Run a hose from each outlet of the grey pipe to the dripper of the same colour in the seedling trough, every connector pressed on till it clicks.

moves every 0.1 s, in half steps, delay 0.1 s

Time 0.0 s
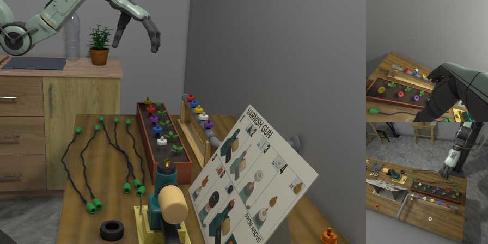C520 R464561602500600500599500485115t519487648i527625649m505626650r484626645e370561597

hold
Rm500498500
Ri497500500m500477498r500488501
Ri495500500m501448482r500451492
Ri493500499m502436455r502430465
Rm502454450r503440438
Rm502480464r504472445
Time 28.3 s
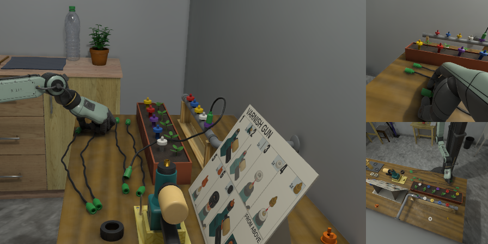C520 R431642610499589546600500502015t522532629i523581630m508552589r487549580e335584525

R500504500
hold
hold
hold
R500498500t500503500i500497500
Rt500505500i500496501
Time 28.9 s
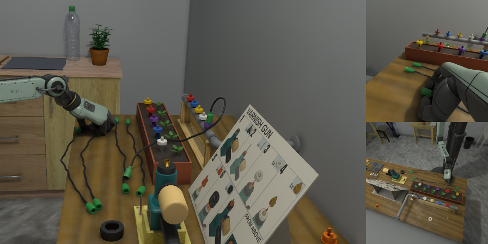C520 R431643610499589546600500502015t522532629i523581630m508552589r487549580e336584525

Ri500496501
Ri501495500
Ri501495500
Rt500501500i501495500
Rt500502500i500495500
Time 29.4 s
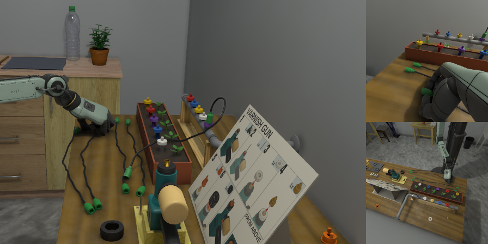C520 R431642610499589546600500502007t522537629i524574631m508552589r487549580e336584525

Rt500503500i500499500
Rt500501499i500497498
Rt501507496i502492495m500500497r500500497
R500498500t502513493i503486492m500500496r500500496
R500494500t502514493i503486493
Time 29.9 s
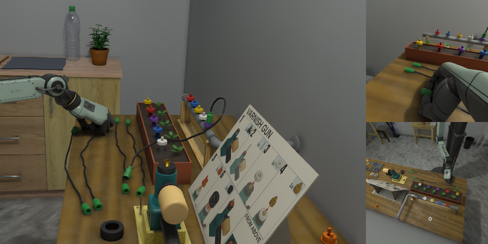C520 R431642610499589546600500502004t522538628i524571630m508552588r487549579e336584525

R500490500t502515493i502486493m500500496r500500497
R500486500t502515494m500500496r500500497
R499474501i502486493m500500496r500500497
R497460506m500500496r500501497
R491442514497498497500m500500496r500501497
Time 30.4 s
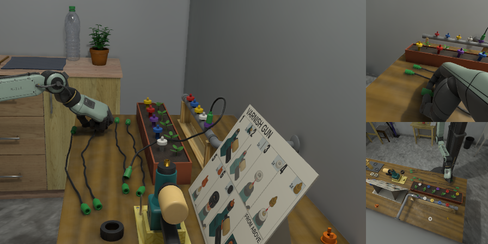C520 R431638610499589546600500502002t522540628i524570630m508552582r487549573e335584525

R485424525492496494500
R479412536488490490500m500501497r500501497
R476408545483486485500
R473408550481484482500
R473408553478482480500m500501499r500501498
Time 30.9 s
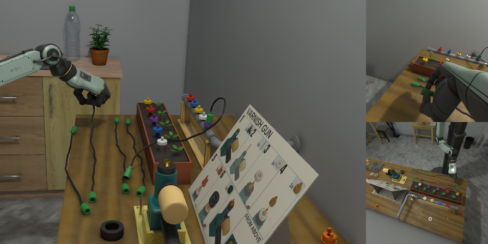C520 R427617618504593538599492509002t523540628i527569631m508553577r487550569e338584526

R474406552478480480500
R482408548478480480500
R503408535478480480500
R526412519478482480500
R555432495478482480500
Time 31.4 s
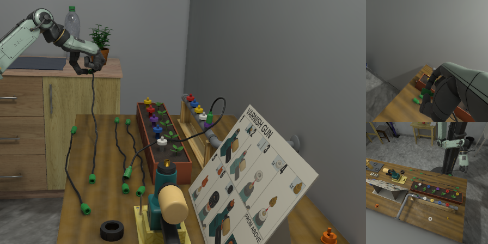C520 R423592630518596519593477529003t523540628i527569631m508554576r487551567e347583539

R577456471478482480500
R588478456478482480500
R588492450478482480500
R586500449478482477500
R584502449478482477500
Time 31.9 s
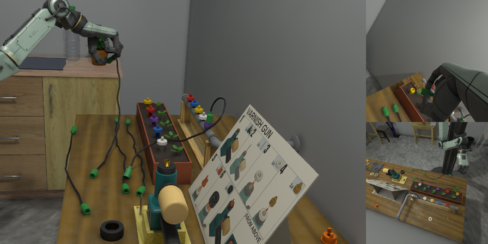C520 R444581621534594503580469551003t523540628i527569631m508554576r487551567e355582545

R585502447478482477500
R586502449478480477500
R586504449477480478500
R585504447478482477500
R585504447478482477500
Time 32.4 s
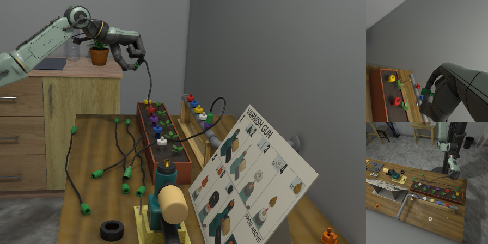C520 R469581606554584492562467571003t523540628i527569631m508554576r487551567e360582543

R585504447477482475500
R585504447477482475500
R584506449477482478500t503515493
R584504449477482478500
R585506447478480477500
